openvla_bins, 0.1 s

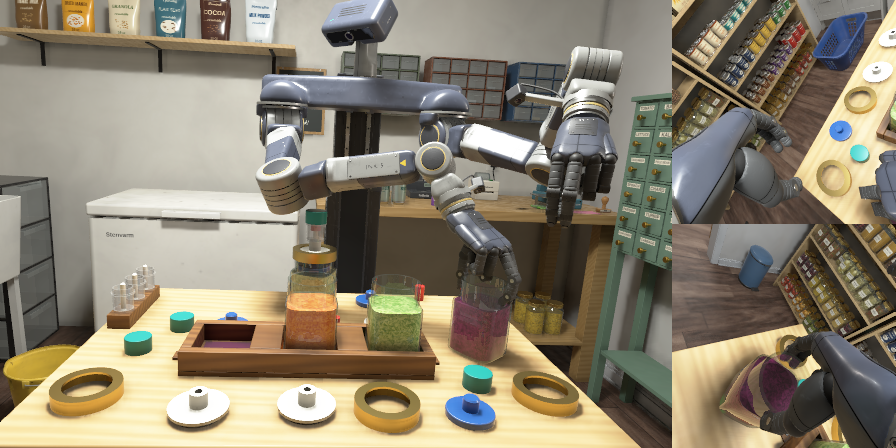R 255 113 791, -5 98 19, 65 18 -74, 71, tips 15 4 125, 23 90 125, 5 89 125, -9 40 60, -21 40 54. L 314 -14 640, -5 98 19, 45 -15 88, 40, tips 15 -19 125, 23 -74 125, 7 -74 125, -10 -40 66, -22 -39 60. Base. Camera 1187, 5 -98 -19

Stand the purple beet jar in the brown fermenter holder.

128 126 127 128 128 128 148 128 128 128 128 128 128 128 128 128 127 128 127 128 128 128 128 128 128 128 128 128 106 128 128 128 128 128 128 128 128 128 128 128 128 128 128 128 128 128 128
